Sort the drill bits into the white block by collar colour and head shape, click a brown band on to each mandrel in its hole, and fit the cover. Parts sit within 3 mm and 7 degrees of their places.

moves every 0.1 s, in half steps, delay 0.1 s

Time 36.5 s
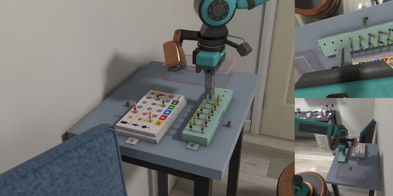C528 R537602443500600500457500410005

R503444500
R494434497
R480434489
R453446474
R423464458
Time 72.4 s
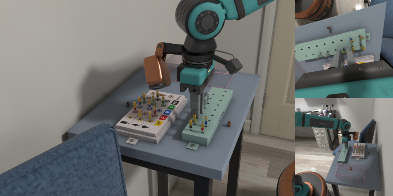C528 R525602419500600500457500410017

hold
R503498500500500500490
hold
hold
R503496500500500500497
hold
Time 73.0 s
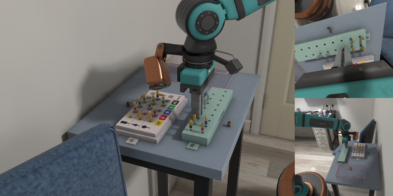C528 R525602419500600500457500410005

hold
R503490500500500503506
R501480501
R503462500
R503444500500500500500
R496434507
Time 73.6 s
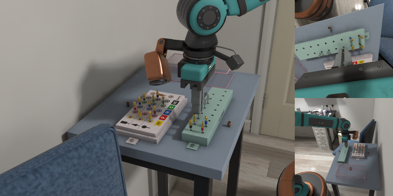C528 R526599419499600500457500410005

R486434520
R469444543
R451464570
R436480591
R429494601
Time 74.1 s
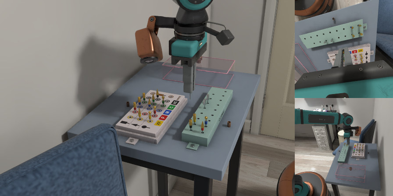C528 R518588428500600499457499410005

R436510591
R450528571
R469544546
R486550523
R496544510
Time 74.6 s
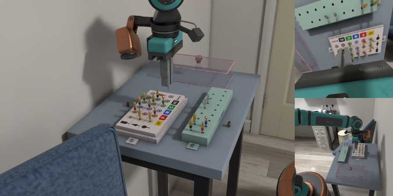C528 R508593442500600500457500410005

hold
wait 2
R503498500
hold
R503500500
R503506500
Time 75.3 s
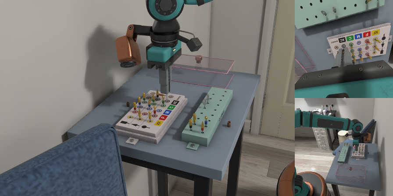C528 R508598442500600500457500410005

R503514500
R503520500
R503522500
R503516500
R503508500500500500511
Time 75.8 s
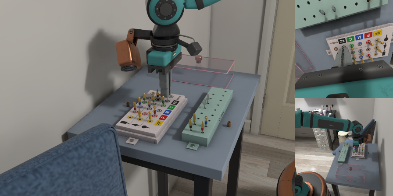C528 R508601442500600500457500410005

hold
hold
hold
R501498499
hold
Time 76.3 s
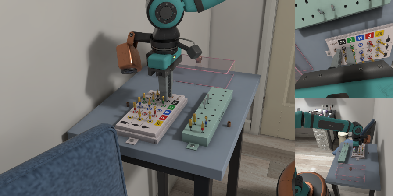C528 R508602442500600500457500410016

hold
hold
R503470500
R504446499
R514436483
R526446464
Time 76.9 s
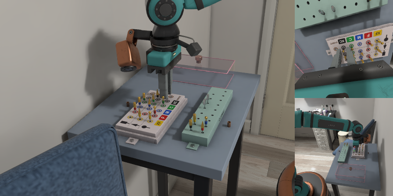C528 R508599442500600500457500410016

R540462439
R554478419
R564488403
R568494396
R568498396
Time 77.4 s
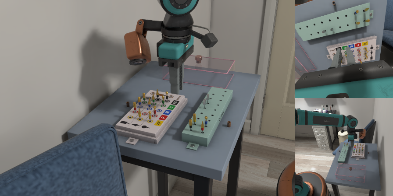C528 R517592428500600500457500410016

R564502403
R553514423
R539526443
R524538467
R513546484
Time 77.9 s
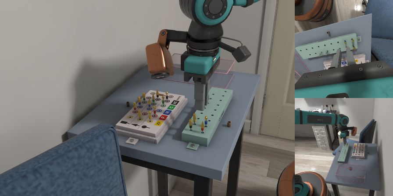C528 R528595411500600500457500410016

R506542494
R504534499
hold
R503508500
hold
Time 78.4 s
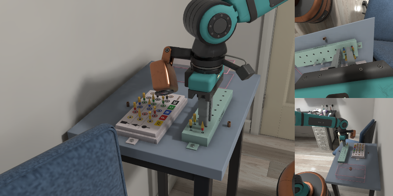C528 R529602410500600500457500410016

hold
hold
hold
R503496500500500500490
hold
hold
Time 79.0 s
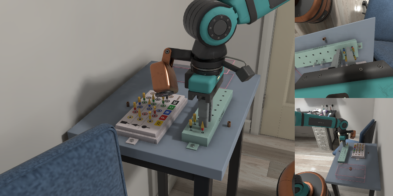C528 R529602410500600500457500410015

R503498500500500500497
R501492501
R500480500
R501460499500500500506
R503442500
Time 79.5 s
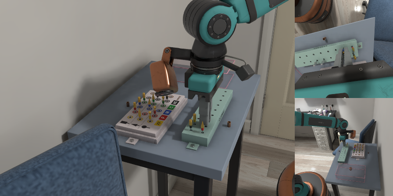C528 R529601410500600500457500410005

R496432504
R485434516
R464446529
R444464546
R429480556
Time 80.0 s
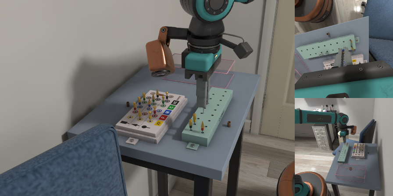C528 R526590412500600500457500410005

R422490563
R420496565
R422500563
R431512556
R445530544
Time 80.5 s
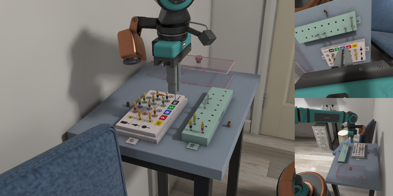C528 R510588424501600500457500410005

R464544532
R482552516
R494544506
R500526503
R501510501
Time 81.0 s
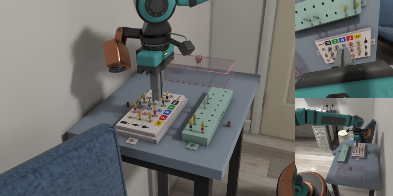C528 R502597430501600500457500410005

hold
hold
hold
R503506500
R503514500
R503522500
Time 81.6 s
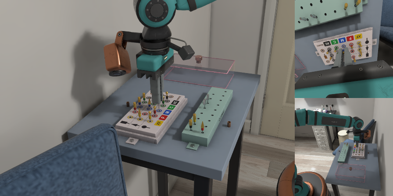C528 R502598430500600500457500410005

R501522499
R503516500
R503508500499500501512
hold
hold
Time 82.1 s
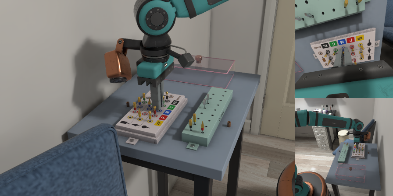C528 R502602430500600500457500410007

hold
hold
hold
hold
R500470500
R504446499
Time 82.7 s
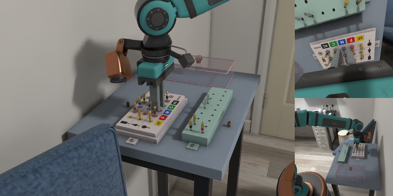C528 R502602430500600499457499410017

R517434488
R534444474
R555462456
R571478441
R581490431
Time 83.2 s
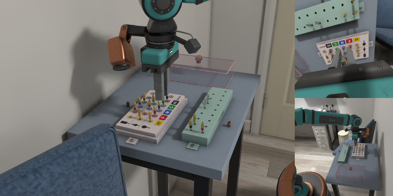C528 R508592425500600499457499410017

R583500430
R570512443500500500500
R553524457
R532538476
R515546487
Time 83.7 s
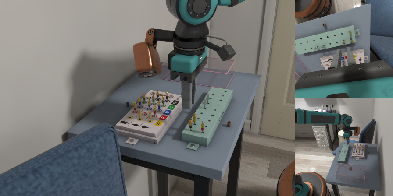C528 R521594414500600500457500410017

R507542496
R504534499
hold
hold
hold
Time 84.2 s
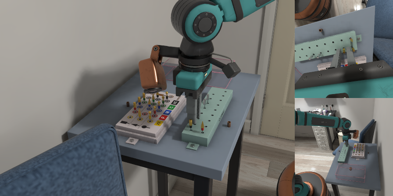C528 R523602413500600500457500410017

hold
R501498501500500500489
hold
hold
R503498500500500500497
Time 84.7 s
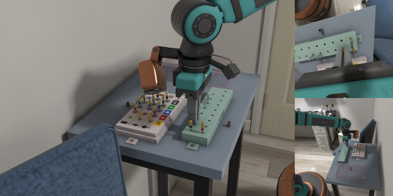C528 R523602413500600500457500410006

R503496500
R503486500
R503470500500500500506
R503450500
R500436500
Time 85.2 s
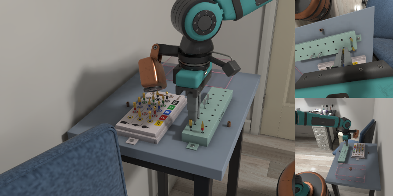C528 R523600413500600500457500410005

R487434504
R468438510
R435456521
R406472528
R384486532
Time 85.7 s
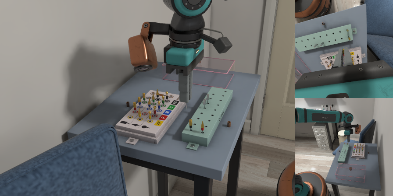C528 R516588415500600499457500410005

R376494535501500501500
R377498537
R384504535
R407520529
R434536519
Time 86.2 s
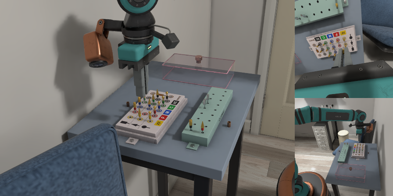C528 R491588422500600500457500410005

R463548512
R484548504
R496534501
R500518500
R503506500
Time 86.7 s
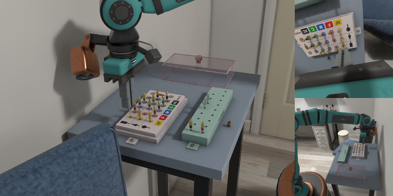C528 R484597424500600500457500410005

hold
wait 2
R503504500
R503512500
R503520500
R503522500
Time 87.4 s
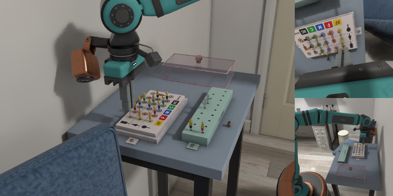C528 R484598424500600500457500410005

R503516500
R503508500500500500512
hold
hold
hold
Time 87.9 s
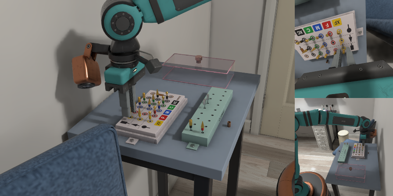C528 R485602424500600500457500410017

hold
hold
R501472501
R504448499
R518436493
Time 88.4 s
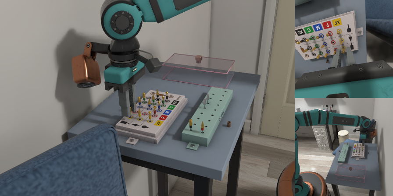C528 R484600424500600500457500410017

R539444483
R565462471
R586476461
R598488454
R605494449
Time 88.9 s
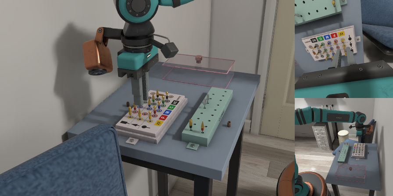C528 R497592418500600500457500410017

R608496449
R610498448
R607498451
R600502452
R582512462
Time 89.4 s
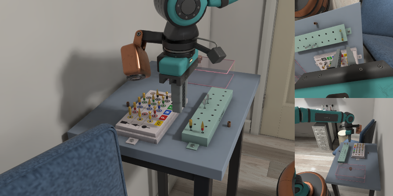C528 R516592408500600500457500410017

R560526472
R537540483
R520546491
R508542497
R506532500
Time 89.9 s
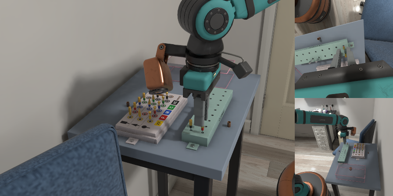C528 R526599404500600500457500410017

R503518500
hold
hold
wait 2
R503498500500500500489
hold
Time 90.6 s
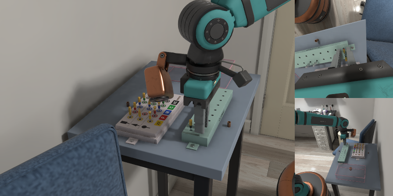C528 R526602404500600500457500410017

hold
hold
R503490500
R503478500500500500497
R503460500
R501444499
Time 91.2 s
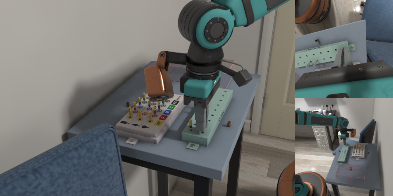C528 R526601404500600500457500410005

R493434504499500501506
R483434514
R458446532
R433464552
R410480566
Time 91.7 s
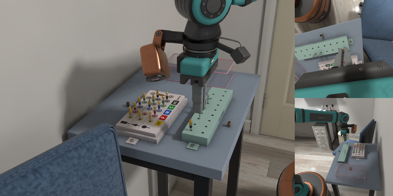C528 R522589407500600499457499410006

R399490575
R396496578
R396500578
R410512566
R433528552
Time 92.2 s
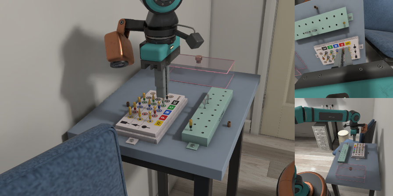C528 R501588421500600499457499410006

R458542532
R480550517501500501500
R493544507
R500528503
hold
